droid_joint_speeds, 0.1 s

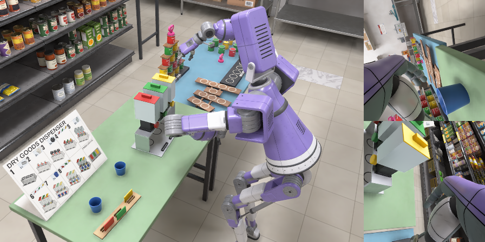R joints 149 60 -110 100 97 -52 -22, 587 -241 310, 31 -22 -92, 57 82 0, 38, tips 15 10 125, 15 83 126, 6 44 74, -10 40 66. L joints 106 21 -133 133 -35 -64 32, 355 -87 81, 87 -29 -40, 31 95 -1, 75, tips 15 -2 125, 24 -92 125, 6 -92 125, -10 -40 66. Torso joints 388. Base. Camera -162 1286 1248, 34 -70 -63, -89 -46 3

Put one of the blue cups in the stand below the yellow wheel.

[0.00, -0.01, 0.00, 0.01, -0.01, 0.00, 0.02, 0.60, 0.000, 0.000, 0.000, 0.000, 0.000, 0.000, 0.000, 0.000, 0.000, 0.000, 0.000, 0.000, -0.01, 0.02, 0.00, 0.00, -0.01, 0.01, 0.00, 0.22, 0.000, 0.000, 0.000, 0.000, 0.000, 0.000, 0.000, 0.000, 0.000, 0.000, 0.000, 0.000, 0.001, 0.000, 0.000, 0.00]
